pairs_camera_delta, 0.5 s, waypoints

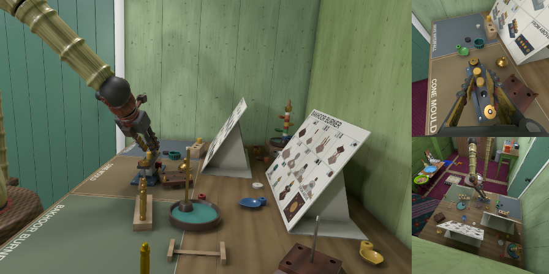R -199 37 993, 17 58 80, 95 12 -29, 31. Base. Camera 374, 6 -97 -22

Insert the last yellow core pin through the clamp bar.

position x=+38 y=-67 z=+53 rotation rx=-0.4 ry=+2.7 rz=+0.7 grip=+5 | base forward=+0 left=+0 turn_left=+0.0
